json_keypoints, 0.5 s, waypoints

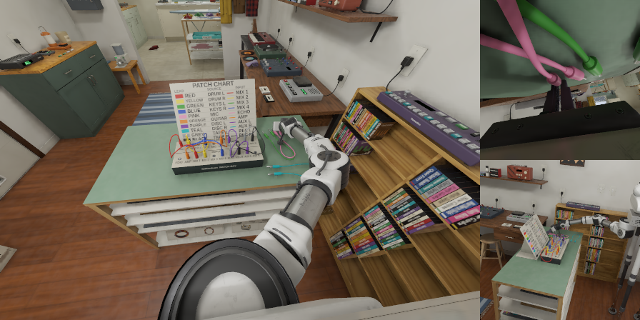R 992 -340 775, 78 -13 -62, 17 99 1, 5. Base. Camera 248 -10 1358, 66 -8 -75, -12 -99 0
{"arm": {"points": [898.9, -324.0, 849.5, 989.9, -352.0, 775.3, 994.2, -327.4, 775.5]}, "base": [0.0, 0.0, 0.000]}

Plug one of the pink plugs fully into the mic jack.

{"arm": {"points": [905.4, -325.5, 849.4, 993.5, -366.1, 775.2, 1002.6, -321.0, 775.5]}}
